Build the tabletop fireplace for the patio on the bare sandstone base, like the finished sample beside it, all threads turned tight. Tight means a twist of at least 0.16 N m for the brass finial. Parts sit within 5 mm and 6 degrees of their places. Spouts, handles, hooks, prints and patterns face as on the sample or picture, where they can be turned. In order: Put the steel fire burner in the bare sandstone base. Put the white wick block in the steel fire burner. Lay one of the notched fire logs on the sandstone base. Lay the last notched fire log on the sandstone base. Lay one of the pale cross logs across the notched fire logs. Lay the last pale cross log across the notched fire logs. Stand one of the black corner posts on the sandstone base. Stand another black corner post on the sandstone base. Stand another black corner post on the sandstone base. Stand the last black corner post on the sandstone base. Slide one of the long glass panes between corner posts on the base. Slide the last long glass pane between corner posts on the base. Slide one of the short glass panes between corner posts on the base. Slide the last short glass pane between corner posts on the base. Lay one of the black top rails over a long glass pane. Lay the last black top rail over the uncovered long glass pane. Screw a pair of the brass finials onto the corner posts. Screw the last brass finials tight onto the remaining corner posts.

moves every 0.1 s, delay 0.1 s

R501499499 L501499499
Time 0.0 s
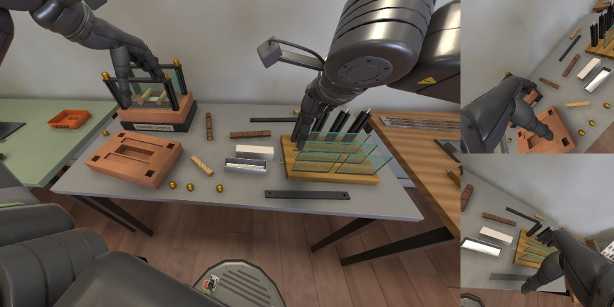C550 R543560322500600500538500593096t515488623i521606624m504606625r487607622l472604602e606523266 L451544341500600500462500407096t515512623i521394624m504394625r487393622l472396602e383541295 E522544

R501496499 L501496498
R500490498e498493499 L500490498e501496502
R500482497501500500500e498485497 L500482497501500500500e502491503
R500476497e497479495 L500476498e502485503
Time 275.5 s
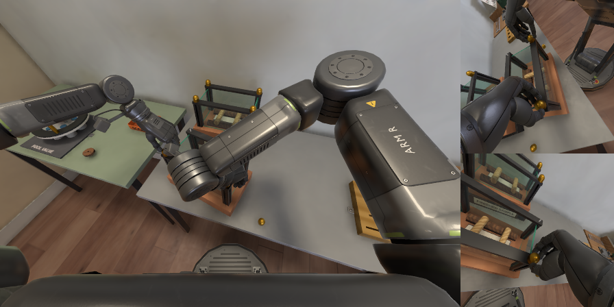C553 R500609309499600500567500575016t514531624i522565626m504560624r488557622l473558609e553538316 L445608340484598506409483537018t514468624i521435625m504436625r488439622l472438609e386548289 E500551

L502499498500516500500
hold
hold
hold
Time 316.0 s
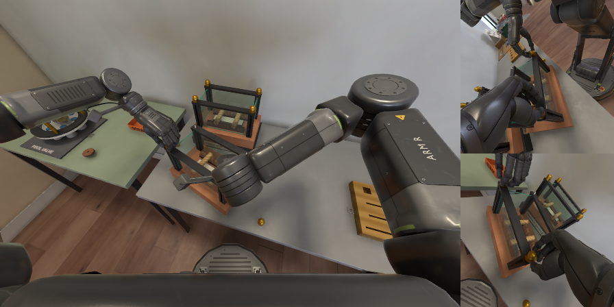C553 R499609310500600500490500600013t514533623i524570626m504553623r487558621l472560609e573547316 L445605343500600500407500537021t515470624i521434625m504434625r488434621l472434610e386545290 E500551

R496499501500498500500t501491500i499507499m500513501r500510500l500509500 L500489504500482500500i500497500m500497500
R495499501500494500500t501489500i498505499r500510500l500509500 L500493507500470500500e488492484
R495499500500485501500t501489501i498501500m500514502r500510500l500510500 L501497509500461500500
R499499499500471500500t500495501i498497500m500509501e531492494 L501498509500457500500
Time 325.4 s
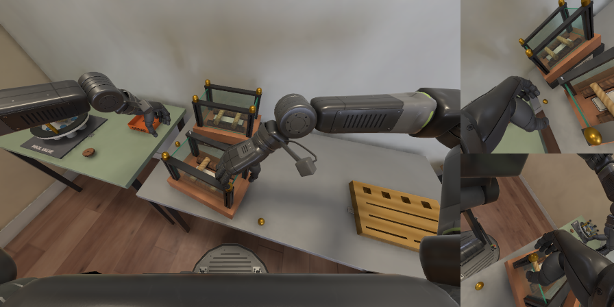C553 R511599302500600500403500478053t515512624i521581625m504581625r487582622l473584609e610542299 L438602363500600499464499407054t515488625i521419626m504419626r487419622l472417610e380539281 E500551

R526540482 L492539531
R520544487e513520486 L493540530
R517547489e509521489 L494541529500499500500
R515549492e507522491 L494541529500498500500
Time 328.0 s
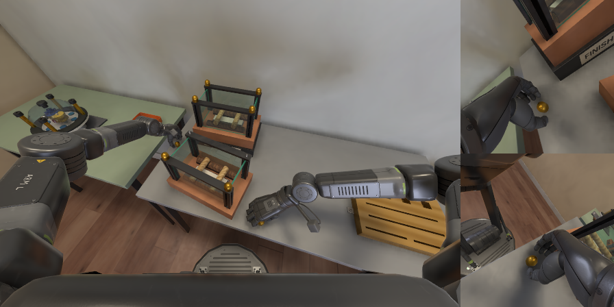C553 R532657293500600499403500477039t515520624i521574625m504574625r487574622l473573609e620569286 L432657393500600500471500404041t515483625i521428626m505426626r487426622l472423610e406572304 E500551

R500507499t500504500i500496500m500496500r500495500l500495500 L500506499t500494500i500506500m499506500r500505500l500504500
Rt500504500m500496500r500495500l500495500 L500501499t500494500i500506500m500506500r500505500l500504500
Rt500504500i500497500m500496500r500495500l500495500 Lt500494500i500506500m500506500r500505500l500504500
Rt500504500i500497500m500496500r500495500l500495500 Lt499494500i500507500m500506500r500505500l500505500
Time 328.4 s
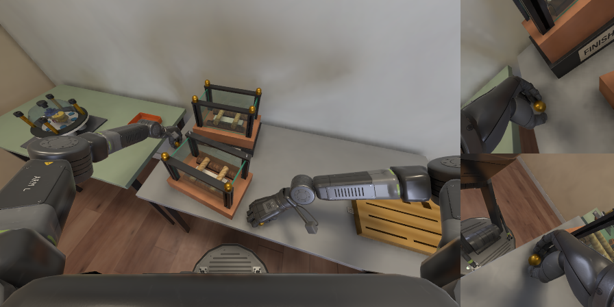C553 R532659293500600499403500477031t515524624i521570625m504569625r487569622l472568609e619570287 L432659393500600500471500404029t516477625i521434626m504433626r487432622l472427610e407574304 E500551

Rt500505500i500497501m500496501r500495500l500496500 Lt499494500i500507500m500506500r500505500l500505500
Rt500505500i500497501m500496501r500495500l500496500 Lt500493499i500507499m500506499r500505500l500505500
Rt500505500i500496500m500495500r500495500l500496500 Lt500498499i500501499m500506499r500505500l500506500
Rt500505500i500494500m500494500r500495500l500496500 Lt501494499i500504499m500501500r500507500l500508500
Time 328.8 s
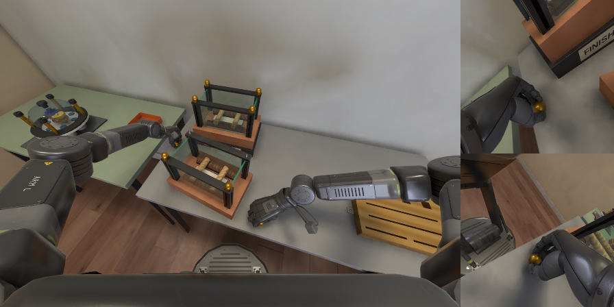C553 R532659293500600499403500477022t515529625i521566626m504565626r487562622l472562609e619570287 L432659393500600500471500404020t515474625i521439626m504439626r487439622l472434610e407574304 E500551

Rt499500500i500494500m500499500r500495500l500496500 Lt501488497i500507498m500501499r500507500l501510500
Rt500506498i500497499m500498499r500498500l500500501 Lt501482496i499510498m500502499
Rt501512496i500496498m500497498l500501500 Lt501482495i499511497m500504498
Rt502516496i500496498
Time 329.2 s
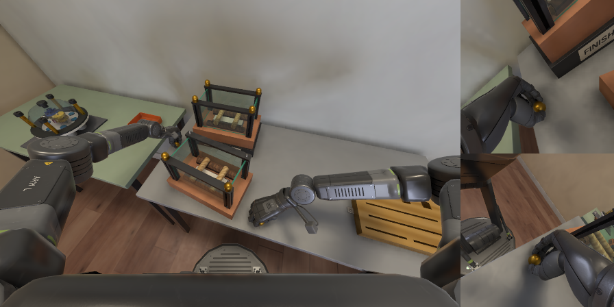C553 R532659293500600499403500477020t515529625i521564626m504563626r487558622l472559609e619570287 L432659393500600500471500404019t515472625i521439626m503438626r487445622l473443610e407574304 E500551

Rt501511497 Li499512496m501505498
R499490501i499494498m500496498 L501490499500497500500e498488503
R498476503500498500500t500509498i499493498 L501475499500492500500e493471504
R499462505501495500500 L501462499500486500500e491459504
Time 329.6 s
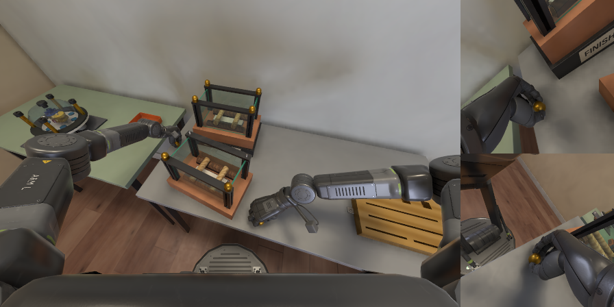C553 R532656294500600499403500476019t515531624i521565625m504564626r487558622l472560609e619570287 L432657393500600500474500404018t514471625i521439626m504438626r487445622l473444610e407572304 E500551

R500456505500493500500 L501459497500482500500e492459503
R501453507500492500500t501512496i500493498 L501459497500478500500e495465502
R500450512500491500500t501514496i500492498m500496499 L502457497500476500500e497470501
R497448519500490500500 L503454498500474500500e501471502
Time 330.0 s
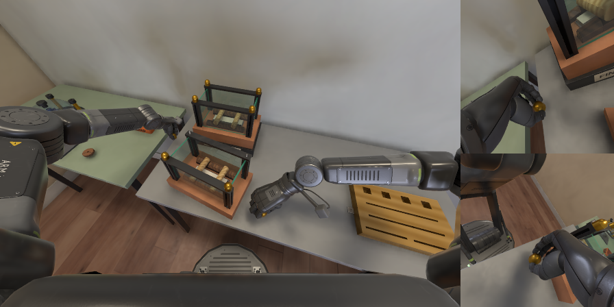C553 R532636298500600500406500465018t515531624i521565625m504564625r487558622l472560609e622559287 L432638392500600500504500400018t514471625i521439626m504438626r487445622l473444610e403553305 E500551

R492451526500490500500m501495498 L503455497500473500500e503473502
R487454531500490499500 L505457496500473499500e507475503
R485458534500491499500 L506460495500473499500
R483459537500492500500 L509462493499473500500
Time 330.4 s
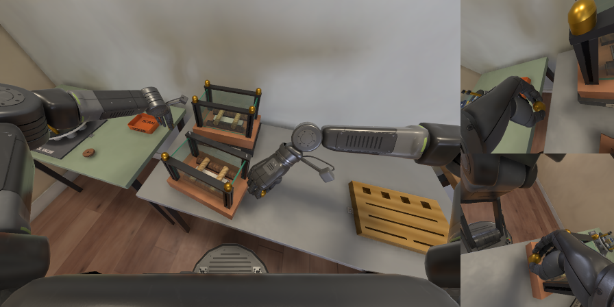C553 R528617310500600500412500452018t515531624i522565626m504564626r487558622l472560609e616551294 L434621391500600501541501409018t514471625i521439626m504438626r487445622l473444610e405543306 E500551

R482461538500493500500 L512466491499473500500
R482464539500492500500e469486525 L515471489499474500500
R482471541500491500500e463489525 L520480485500474500500
R484481541500490500500e462495524 L525487481500473500500
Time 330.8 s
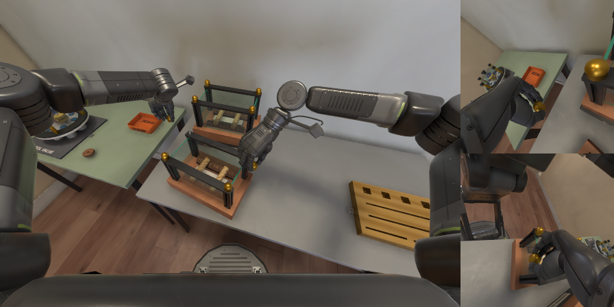C553 R520602327500600499418500442018t515531624i522565626m504564626r487558622l472560609e603546304 L439609387500600501572501431018t514471625i521439626m504438626r487445622l473444610e412536308 E500551

R490500531500491500500 L529490477499473500500
R496514520501493500500 L531488473499474499500e528492509
R500513508501496500500 L532482469499474499500
L532478467499473500500
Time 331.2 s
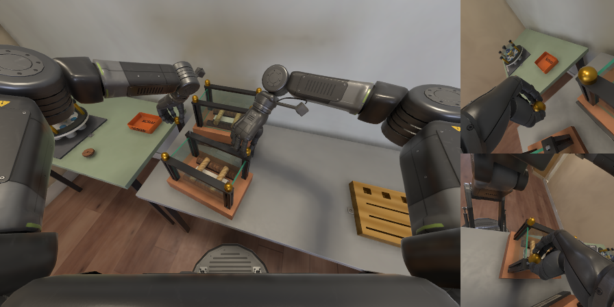C553 R518604337500600499425500434018t515531624i522565626m504564626r487558622l472560609e594549309 L451603377500600501593500463018t514471625i521439626m504438626r487445622l473444610e422533311 E500551

L528485471499473500500
L521496478499474499500
L515510486499474499500
L509517493499477499500
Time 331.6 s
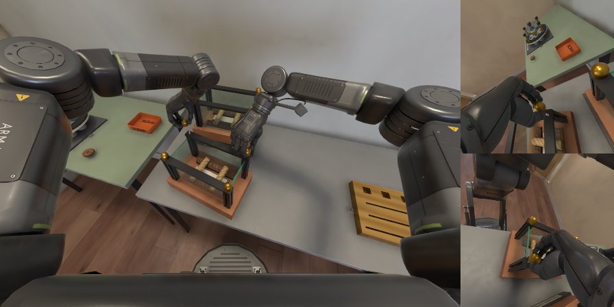C553 R517604337500600500425500434018t515531624i522565626m504564626r487558622l472560609e593549310 L459600368500600501600500495018t514471625i521439626m504438626r487445622l473444610e429532314 E500551

L505512497499486499500e514510504
hold
R500498498
hold
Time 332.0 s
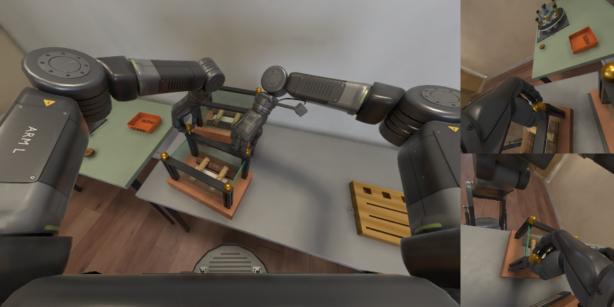C553 R517604337500600500425500434018t515531624i522565626m504564626r487558622l472560609e593549309 L461604367500600500599500512018t514471625i521439626m504438626r487445622l473444610e435536315 E500551

L500499498
Lt502485496
L500500499
L499501499
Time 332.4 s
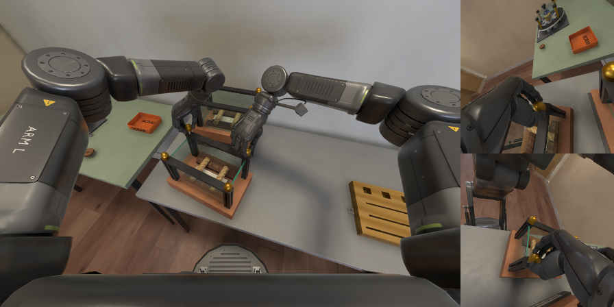C553 R518604337500600500425500434018t515531624i522565626m504564626r487558622l472560609e593548309 L461604367500600500599500512018t515471625i521439626m504438626r487445622l473444610e435536315 E500551

L499503498
L499505498
L499505498
L499503499
